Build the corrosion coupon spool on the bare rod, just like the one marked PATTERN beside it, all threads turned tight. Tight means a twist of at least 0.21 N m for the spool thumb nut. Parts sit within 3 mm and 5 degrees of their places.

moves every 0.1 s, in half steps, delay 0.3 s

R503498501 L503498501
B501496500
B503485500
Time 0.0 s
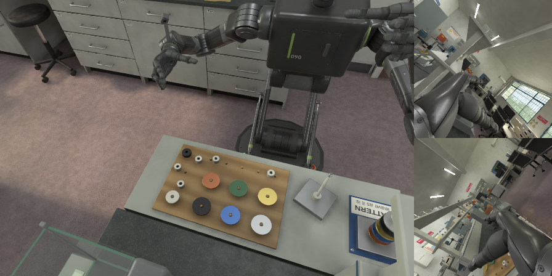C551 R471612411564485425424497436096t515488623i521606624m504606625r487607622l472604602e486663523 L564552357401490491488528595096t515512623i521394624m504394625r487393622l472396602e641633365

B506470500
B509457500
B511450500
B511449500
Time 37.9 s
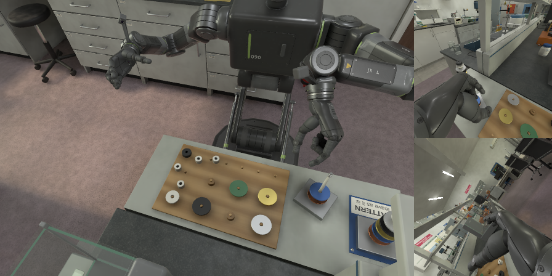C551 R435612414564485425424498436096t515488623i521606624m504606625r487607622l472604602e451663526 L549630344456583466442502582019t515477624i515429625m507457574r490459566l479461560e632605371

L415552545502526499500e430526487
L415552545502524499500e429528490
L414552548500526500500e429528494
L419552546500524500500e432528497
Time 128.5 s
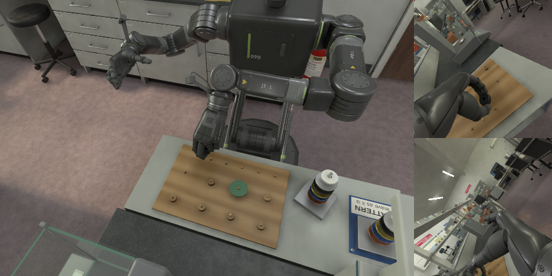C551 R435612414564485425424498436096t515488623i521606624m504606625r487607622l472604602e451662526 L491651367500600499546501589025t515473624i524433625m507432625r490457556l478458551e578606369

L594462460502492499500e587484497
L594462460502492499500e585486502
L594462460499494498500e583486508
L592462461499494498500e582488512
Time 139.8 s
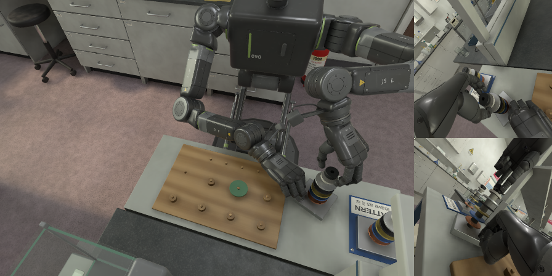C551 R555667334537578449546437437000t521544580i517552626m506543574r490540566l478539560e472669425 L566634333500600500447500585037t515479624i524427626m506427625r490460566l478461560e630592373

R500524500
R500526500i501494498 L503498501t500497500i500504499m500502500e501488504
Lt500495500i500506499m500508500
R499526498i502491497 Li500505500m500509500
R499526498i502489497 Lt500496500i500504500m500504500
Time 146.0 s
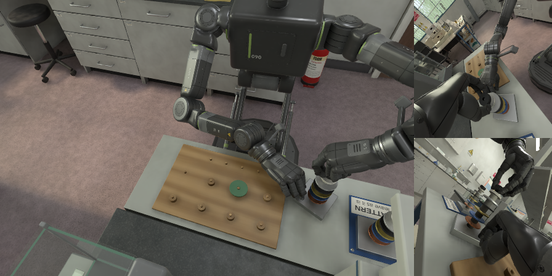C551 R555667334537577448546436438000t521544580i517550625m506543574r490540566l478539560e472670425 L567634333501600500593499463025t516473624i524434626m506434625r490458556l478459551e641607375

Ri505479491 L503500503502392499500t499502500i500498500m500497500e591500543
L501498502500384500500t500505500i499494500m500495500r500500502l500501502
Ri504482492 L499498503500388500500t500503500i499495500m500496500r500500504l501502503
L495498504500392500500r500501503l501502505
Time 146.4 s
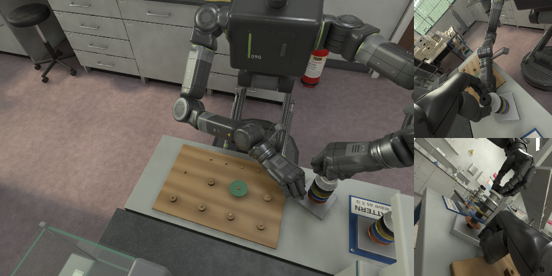C551 R555667334537577449546436438000t521544580i517549625m506543574r490540566l478539560e472670425 L567634333501600500594499466030t516476625i524432626m506432625r490458556l478459551e637607373

R495530504 L494498502498396501500r500501506l500501503e535476529
L496498501498398501500l500500502
L499498503501398502500r500500504l500500502
L498498501501394502500
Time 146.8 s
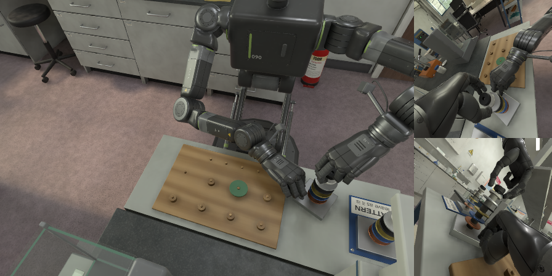C551 R555667334537577449546437438000t521544580i517547624m506543574r490540566l478539560e472670425 L567634333501600500590499543038t515479624i523426626m507427625r490459560l479461555e651605382

L496498500500390500500r500500502l501500502e455464475
L496498500500388500500
Ri504484492 L498496501499384498500t500495500i500506500m500505500l501500502
L498498501499382498500l500500501e406466460
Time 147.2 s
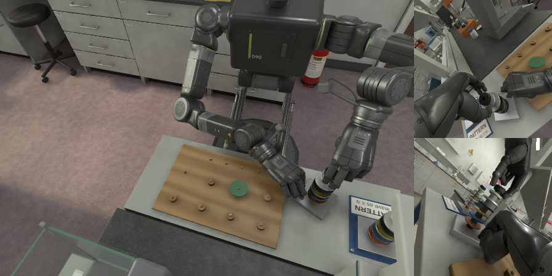C551 R555667334537577449546437438000t521544580i517547624m506543574r490540566l478539560e472669425 L567634333500600501538499593038t515479624i523426626m506427625r490459565l478461558e651600382

L498498501499404498500t499495500i500507500m500505500e416456474
Ri505481491 L498498501501448497500t499495500i500506500m500505500
L501498502502484499500t500500499i500502500m500501500
Lt502494499i500504499m500503499r500500499l500500499
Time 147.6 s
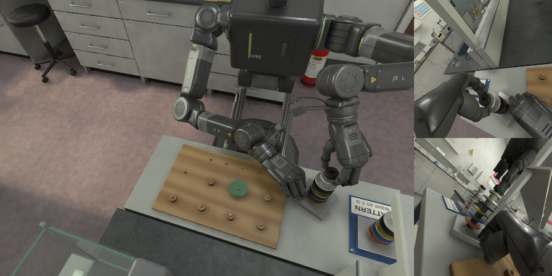C551 R555667334537577449546437438000t521544580i517549625m506543574r490540566l478539560e472669425 L566634333499600500459500591029t516475625i523431626m506431625r490460566l479461560e636593375

Lt502487496i499507497m499506497r500500497l501500497
L499500503502504499500t502482495i499509497m499508497
L499500503502540499500r500500497l501499497
L501498502500584500500i498510498r500500497l501499497e571516527
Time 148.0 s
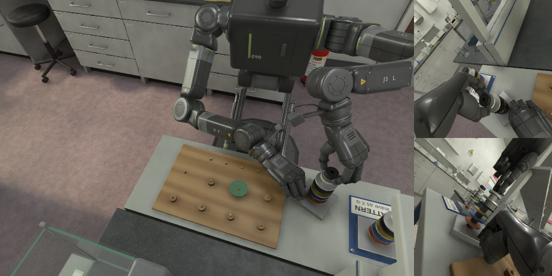C551 R555667334537577449546436438000t521544580i517548625m506543574r490540566l478539560e472670425 L567634333500600500447500585026t515475624i524434626m507433625r490460566l478461559e630589374

L501498502500610500500
L500498500500616500500r500500497l500500498
Ri505480491 L500500500500614500500e571536536
L500498500499610503500i499510497r500499497l500500498
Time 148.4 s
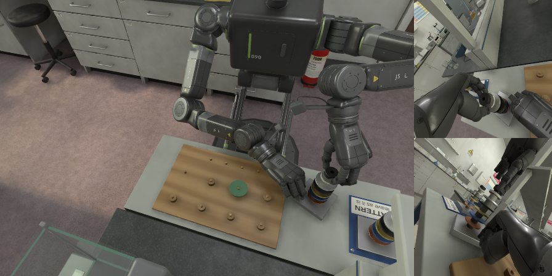C551 R555667334537577449546436438000t521544580i517549625m506543574r490540566l478539560e472669425 L567634333500600501483499599024t516473624i524434626m506434625r490460562l479460555e637591376

L498498501499604503500
L500498500501598502500
Ri504482492 L498498501500598500500t499484496r500499498l500499499
L498498501500600500500
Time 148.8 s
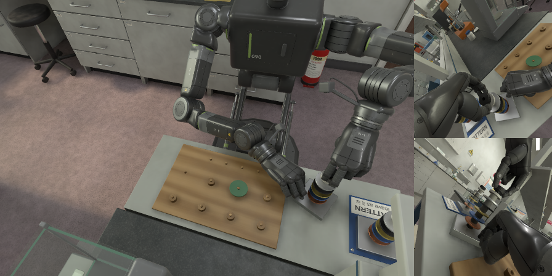C551 R555667334537577449546436438000t521544580i517547624m506543574r490540566l478539560e472669425 L567634333501600501558499581024t517473624i524434626m505434625r490459559l479460553e651597383

Ri504483492 L498498501501604502500
Ri504482491 L499500498501608502500m501507498r499499499l500499499
R497530503i504483492 L497500499500614500500t499488497i498507498m501505498r500499499
L498498501500616500500t500496499i499503499m500502499r500499500l500500501
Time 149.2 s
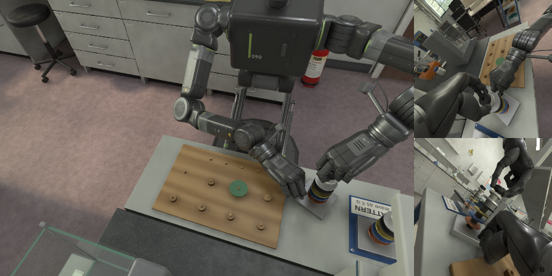C551 R555667334537577449546437438000t521544580i517547624m506543574r490540566l478539560e472669425 L567634333501600500597499524024t516473624i524434626m505434625r490458557l478459551e651603382

L498498501500604500500t500501500i500499500m499500500r500501501l500501501
L498500501500526500500t500501500m499499500
L499500503499442498500t499501500i500498500m500498500e555498525
L503498503499394498500t499501500i500497500m500497500
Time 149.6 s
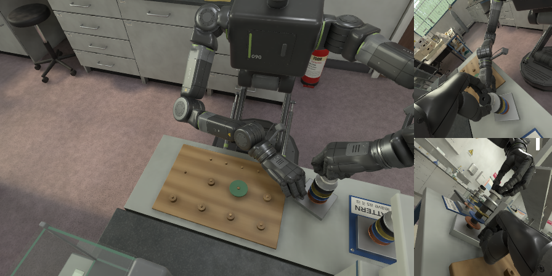C551 R555667334537577449546437438000t521544580i517548625m506543574r490540566l478539560e472669425 L567634333500600500585500448025t517474624i524434626m506433625r490457556l478459551e637606373

L501498502500384500500t500504500i500493500m500494500r500500501l501500501
L498498501500388500500i500495500m500495500r500500502
L496498501498396501500t499503500m501497500r500501506l501501505e552476539
L496498501498398501500
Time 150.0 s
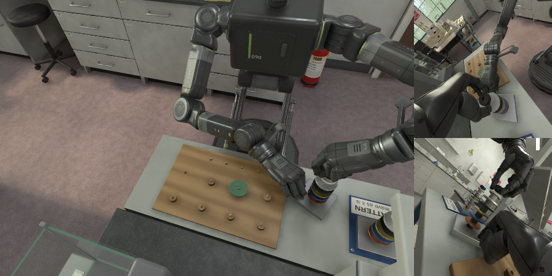C551 R555667334537577449546437438000t521544580i517548625m506543574r490540566l478539560e472670425 L567634333501600500599499484030t516476624i524431626m506430625r490459557l478459552e641606375

L499498503500398500500r500500503
L498498501501398502500r500500502l500500502
L496498501500396500500r500500502l500500502
L496498501500392500500r500500502
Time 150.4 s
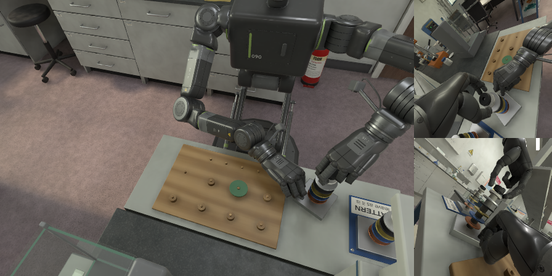C551 R555667334537577449546437438000t521544580i517548625m506543574r490540566l478539560e472669425 L567634333501600500583499556038t515479624i524426626m506427625r490460563l479460556e653603383

L497498499500388500500r500500502l500500501e442464467
Ri504482491 L497498499500384500500t500496500i500505500m500504500l501500501
L497498499499382498500t500495500i500507500m500509500e408464459
L498498501499396498500t500495500m500505500e410454469
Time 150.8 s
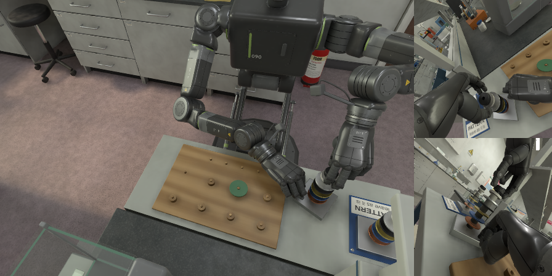C551 R555667334537577449546437438000t521544580i517548625m506543574r490540566l478539560e472669425 L567634334500600501523499597038t515480624i524426626m506427625r490459565l478461559e649598381

L498498501501438497500t500496500i499506500m500505500
Ri504481491 Lt500501500i499502500m500501500
Ri504482491 Lt501494499i499504499m500504499r500500499l500500499
Ri504481491 L499498503500500500500t502487496i499507497m499507497r500500497l500500497
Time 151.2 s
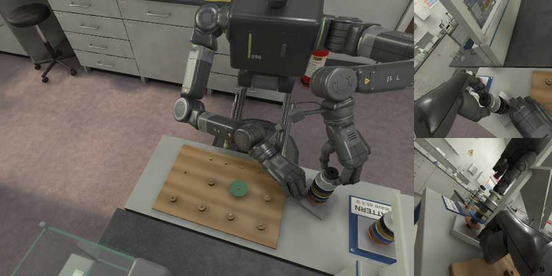C551 R555667334537577449546436438000t521544580i517548624m506543574r490540566l478539560e472670425 L567634333499600500451500587028t515475624i524433626m506432625r490459566l479461559e633590374

Ri504482491 L499498503t502482495i499509497m499508496
Lt502484496r500500497l501500497
L501498502500532500500t502484496i499510498m500509497r500500497
L501498502500578500500l500500498e566512525
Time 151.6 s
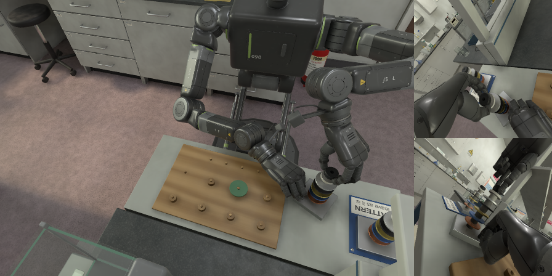C551 R555667334537577449546436438000t521544580i517548624m506543574r490540566l478539560e472669425 L567634333500600500447500585025t515474624i524434625m506434625r490459564l479461557e630588374

Ri504481491 L501498502500608500500t501484496r500500497l500500498
L501498502500616500500
L499500503500612500500m500508497r500499497l500499498
L498500501500606500500e556528531
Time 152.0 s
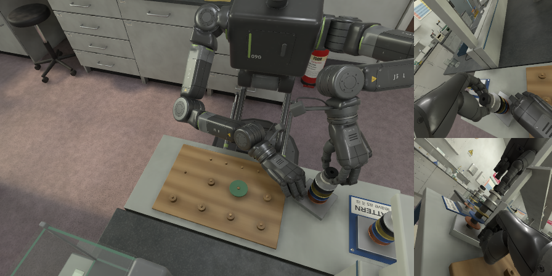C551 R555667334537577449546436438000t521544580i517548624m506543574r490540566l478539560e472669425 L567634333500600501479500598024t516473624i525434626m506434625r490460561l479460555e636590376

L498498501500600500500
L499498503501598502500t499484495r500499498l500499499
Ri504482491 L500500500501598502500
L500498500501600502500
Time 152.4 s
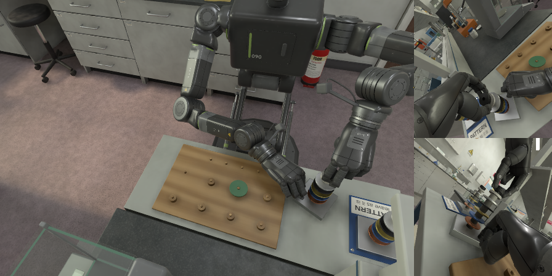C551 R555667334537577449546437438000t521544580i517547624m506543574r490540566l478539560e472669425 L567634333501600500554499584024t516473624i525434626m506434625r490459558l479460552e651596383

L498498501500602500500t499485496r499499499l500499499e466534470
L500500500500606500500
L500500500500612500500t499486496i498509497m500507497
L500498500500616500500t500494499i499504499m500503499
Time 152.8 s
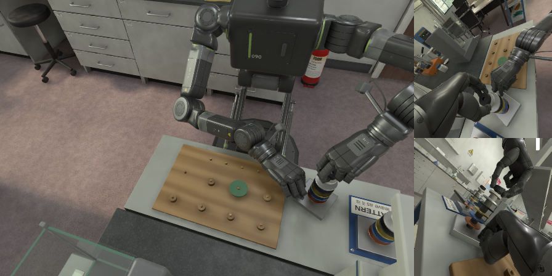C551 R555667334537577449546437438000t521544580i517548624m506543574r490540566l478539560e472669425 L567634333501600500596499529024t516473624i525434626m506434625r490458556l478459551e652602383

L498498501500614500500t500501500i500499500m500499500r501501500l500501501e402496455
L498498501500552500500
L499498503499462498500t500501500i500499500m500498500
R497530503 L501498504499402498500t499501500i500498500m500497500
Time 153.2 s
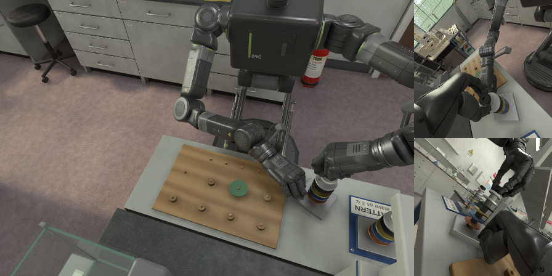C551 R555667334537577448546436438000t521544580i517548624m506543574r490540566l478539560e472669425 L567634333500600500588500452025t516474624i524434626m506434625r490457556l478458551e638607374

L501498504500384500500t500503500i500496500m500496500e591492550
L498498501500386500500t500505500i500493500m500495500r500501502l500500502
L496498501500392500500t500503500i499495500r500501506l500500503
L496500501501398502500i499498499m500498500r499501505l501501504
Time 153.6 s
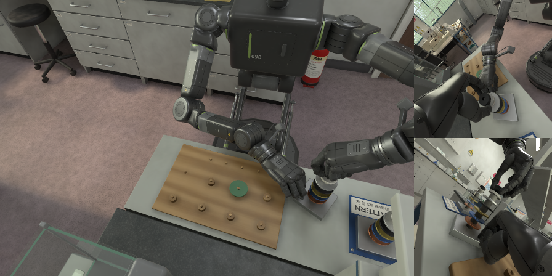C551 R555667334537577449546436438000t521544580i517548624m506543574r490540566l478539560e472669425 L567634333501600499598499478030t516476624i525431626m506430625r491458556l478459552e640606375

L498498501499402503500t499500500l501502505
Ri504481491 L498498501498402501500r499499504e506472509
L496498501500400500500l501501503
L496498501500396500500r500500502
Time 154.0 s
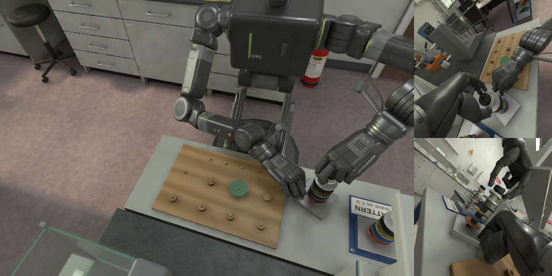C551 R555667334537577449546436438000t521544580i517548624m506543574r490540566l478539560e472669425 L567635333501600500586499551038t516479624i524426625m506426625r490460561l478460555e652603383

L498498501500390500500r500500502
L498498501500386500500t500499500i500501500m500502500r500501502e427462463
Ri504482492 L497498499500384500500t500495500i500506500m500507500
L497498499499386498500i500510500m500505500e405464463
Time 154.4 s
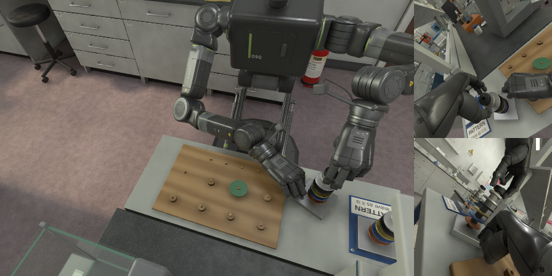C551 R555667334537577449546437438000t521544580i517547624m506543574r490540566l478539560e472670425 L567634334500600500530500595038t515479624i524426625m506426625r490459565l479461559e650598382

Ri504483492 L496500501501420497500t500496500i500506500m500505500
Ri504482492 L499498503501464497500t500496500i500504500m500505500e468484491
Ri504484492 Lt501495499i499501499m500502499r500500499
Lt502489498i499504499m500504498r500500497l500500498
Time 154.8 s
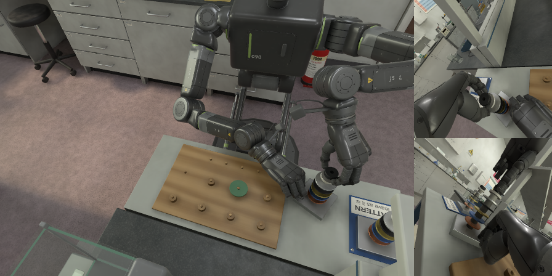C551 R555667334537577449546437438000t521544580i517547624m506543574r490540566l478539560e472669425 L567634333500600500454500589028t515476624i524433625m506432625r490460566l479461559e634591375

Lt502488497i499505499m500505498
Ri504483492 L498498501500516500500t501490497m500505498r500500497l501500497
L498498501500560500500t501489497i499507498m500507498r500500497
L500500500500598500500r500500497l501499498e582522532
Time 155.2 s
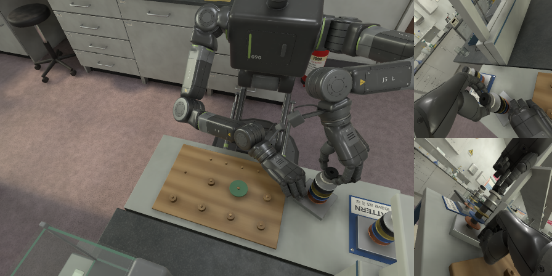C551 R555667334537577449546437438000t521544580i517548624m506543574r490540566l478539560e472670425 L567634333500600500447500585026t515474624i524433625m506433625r490460564l479461558e630589374

L501500502500614500500m500506498r500500497l500500498
L499498503500614500500t500488497r500500497l500500498
L499498503501608502500t499486497i499508498m500506498l500500498e561532534
L498498501501604502500t499485496i499509498m500507498r500499497l500499498
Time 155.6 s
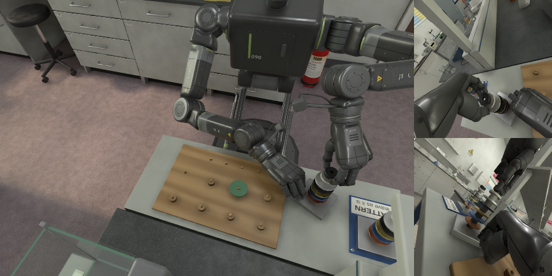C551 R555667334537577449546437438000t521544580i517548624m506543574r490540566l478539560e472670425 L567634333501600500492500600025t516474624i524433625m506434625r490460561l479460555e639591377

L498498501501600502500t499484496i499510498m500508498
L498498501501598502500m500508497l500499499
R496528501 L498498501500598500500r500499499l500499499
L498498501498600501500
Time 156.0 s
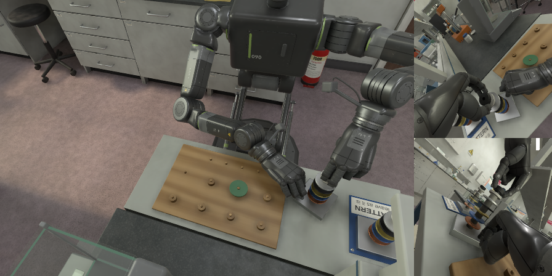C551 R555667334537577449546437438000t521544580i517547624m506543574r490540566l478539560e472669425 L567634333501600500563499578024t516473624i524433625m506434625r490460558l479460552e652598384

R496530501 L500500500500602500500
L500500500500610500500t500486496i498508498m500507498r500498499l500499499
Ri503484493 L498500501500616500500t500491498i499505499m500504499r500499500
L498500501500618500500t500499500i500501500m500501500r500501500l500500501
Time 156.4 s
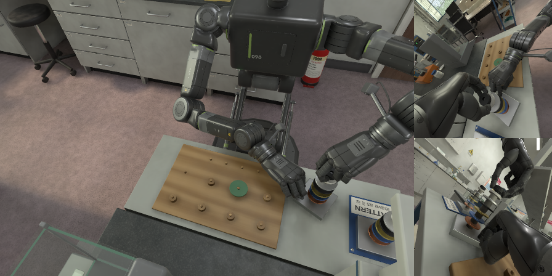C551 R555667334537577449546437438000t521544580i517547624m506543574r490540566l478539560e472669425 L567634333500600500598500519024t515473624i524434625m506434625r490459557l478459551e651603382

L498498501500582500500t500501500i500499500m500499500l500501501
Ri503485493 L498500501500498500500t500501500i500499500m500499500
L501500502499422498500t499501500i500498500m500497500e572498534
L503498503499388498500t500502500i500497500m500497500
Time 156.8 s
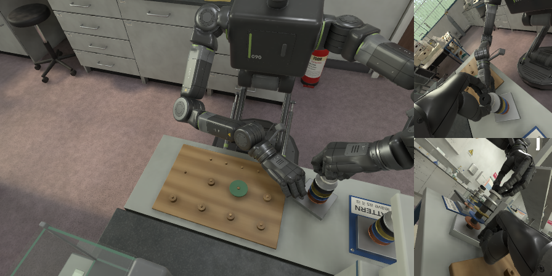C551 R555667334537577449546437438000t521544580i517547624m506543574r490540566l478539560e472669425 L567634333500600500582500443026t516475625i524433626m506434626r490459557l478458551e635606372

L501496502498386501500t500505500i500495500m500494500r500501502l501500501
L498498501498390501500t500504500r500499505l500500503
Ri503485493 L496498501498396501500t500502500m500497500r500500506l501501503e547478535
L496498501498398501500r500500503l501503504
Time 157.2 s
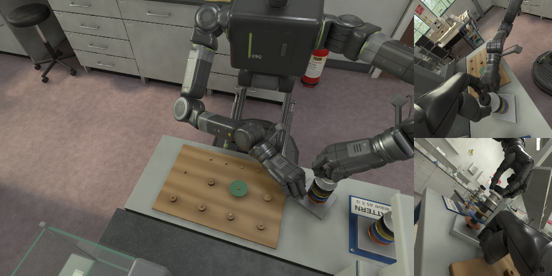C551 R555667334537577449546437438000t521544580i517547624m506543574r490540566l478539560e472669425 L567634333501600500600499490032t515477625i524430626m506430626r490459557l478459552e643606376

L496498501501398502500r500500502l501502503
L498498501501396502500i499500500r500500502l501501503
L498498501500396500500e475470486
L496498500500392500500r500500502
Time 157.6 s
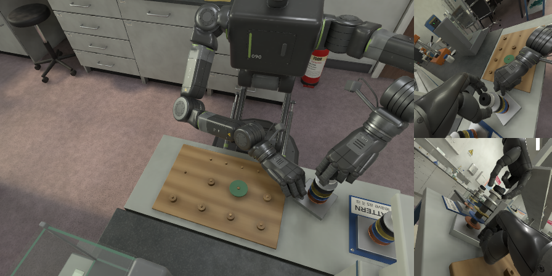C551 R555667334537577449546437438000t521544580i517548625m506543574r490540566l478539560e472669425 L567635333501600500580499560038t515480625i524427626m506426626r490459562l479461556e653602383

L496498500500388500500r500500502l500500501
L497500499500382500500t500494500i500506500m500506500l500499502e412464458
L497498499499382498500e403456462
L498498501499408498500t500495500i500506500m500506500e420456474
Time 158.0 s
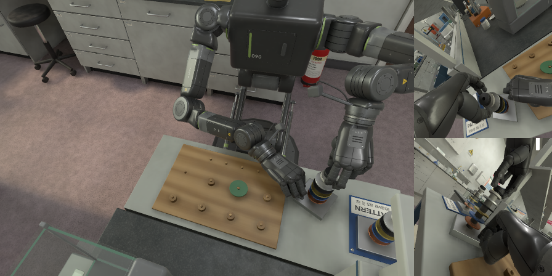C551 R555667334537577449546437438000t521544580i517548624m506543574r490540566l478539560e472669425 L567635334500600501518499598038t515480625i523427626m506426626r490459565l479462558e648597381

L498498501499450498500t500495500i500505500m500506500
Ri503485494 L501498502t500497499i500503499m500502499
Lt501490497i499505498m500505497r500500498l500500498
Lt502484495i499507497m500507496r500500497
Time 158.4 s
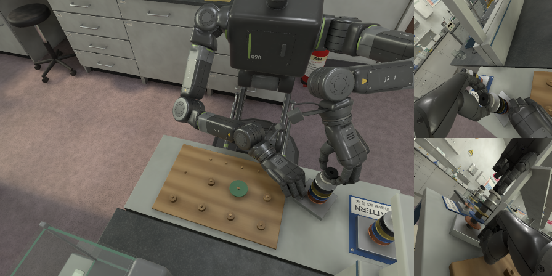C551 R555667334537577449546437438000t521544580i517548624m506543574r490540566l478539560e472670425 L566634333500600499449500586028t515475625i524432626m506432626r490459566l479461560e632589374

L501498502502508499500t502483495i499509498m500508497l501500497
Ri503486494 L501498502502546499500r500500497
L501498502500588500500r500500497l501500497e577516529
L501498502500612500500t500484496
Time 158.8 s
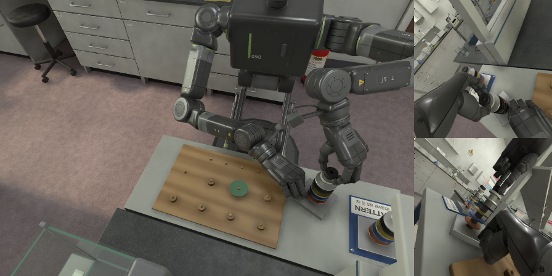C551 R555667334537577449546437438000t521544580i517547624m506543574r490540566l478539560e472669425 L566635333500600500447500585025t516473624i524434625m506433625r490459564l479461558e630588374

Ri502488495 L501498502500616500500r499500497l500500498
L500498500500612500500i498509497l500500498
L500498500501606502500r500499497l500500498e556530531
Ri500488495 L500498500501602502500
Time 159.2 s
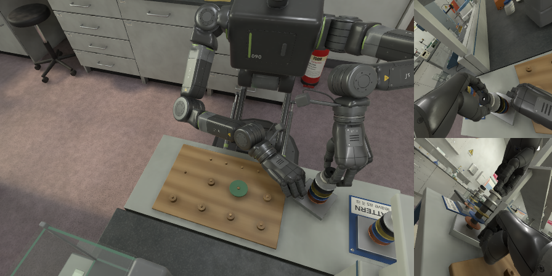C551 R555667334537577449546437438000t521544580i517547624m506543574r490540566l478539560e472669425 L567635334501600501506499600024t517473624i524434626m506433625r491460561l480461555e642591378

R500530504 L500498500499598503500t499484496r500499498l500499498
L499498498499598503500
Ri501489495 L499498498501600502500e478532479
L497498499500602500500r500499499l500499499
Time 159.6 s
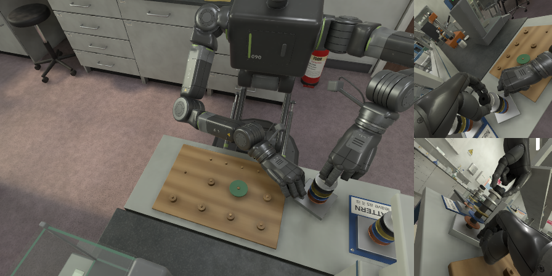C551 R555667334537577449546437438000t521544580i519547624m506543574r490540566l478539560e472669425 L567635334501600501572499570024t517473624i524434625m506433625r490459558l479461553e653598384

Ri502488495 L497498499500608500500
L497498499500614500500t499488497i499507498m500506498
L497498499503618501500t499496499i500502499m500502499
L498498501503604501500t500501500i500499500m500499500r500501501l500501501
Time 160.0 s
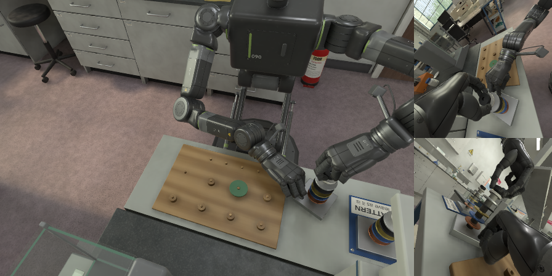C551 R555667334537577449546437438000t521544580i517547624m506543574r490540566l478539560e472669425 L567635333501600499600499506025t517473624i524433625m506433625r490458556l478459551e649604381

L498498501501526502500i500499500m500499500e476496488
Ri502489495 L499498503500442500500t500502500i500499500m500498500
L501498504500394500500t500502500i500498500m500497500
L500498504500384500500t500505500i500495500m500495500r500500501l501500501e587492549
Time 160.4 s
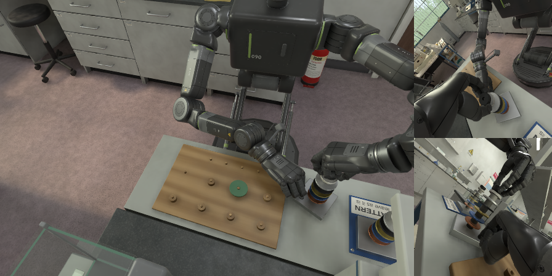C551 R555667334537577449546437438000t521544580i517547624m506543574r490540566l478539560e472669425 L567635333500600500579500438027t517474625i524432625m506432625r490459556l478459551e633606371

L497498503500388500500t499504500r500501504l501502502
Ri498491495 L497498503501396502500m500498500l501501505
L496498501501400502500t499501500r500500506
R500530504i497491496 L498498501501402502500l500500503e515476516
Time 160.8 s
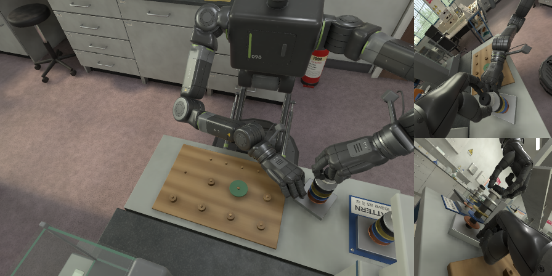C551 R555667333537577448546437438000t521544580i521546624m506543574r490540566l478539560e472669425 L567635333501600499600499505035t517478625i524428625m506428625r490459558l478460552e646605378

Ri499490495 L498498501500402500500t499500500r499499503l500500502
Ri502488494 L498498501500398500500r499500502l500500502
Ri502489495 L495500498500394500500e461468477
L497500497500390500500l500500501
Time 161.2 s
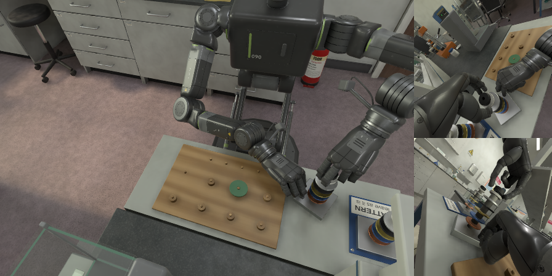C551 R556667334537577449546437438000t521544580i517548625m506543574r490540566l478539560e472670425 L567635334500600500572499569038t516480625i524426625m506427625r491460564l479461557e653602384

Ri501489496 L497498497500384500500t500496500i499504500m500503500r500500501
R495530498i502488495 L497498499500382500500t500495500i499509500m500509500e408464459
Ri503487494 L497500499499394498500t500495500i500505500m500505500e407460466
Ri502488495 L498500501501432497500t500495500i500505500m500505500
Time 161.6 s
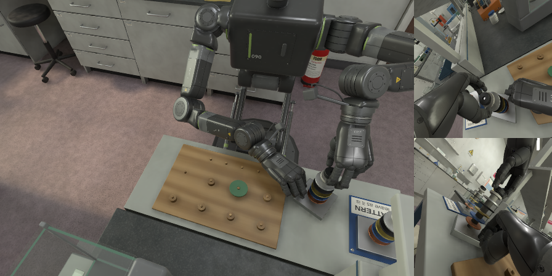C551 R555667334538577449546437438000t521544580i517549624m506543574r490540566l478539560e472670425 L567635334500600501505500600038t515479625i524426625m506427625r490460565l478461559e646595380

Lt500500499i500501500m500501500
Lt501494499i499504499m500504499r500500499
Lt502487497i499507498m500507497r500500497l501499498
Lt502483495i499509497m499509496
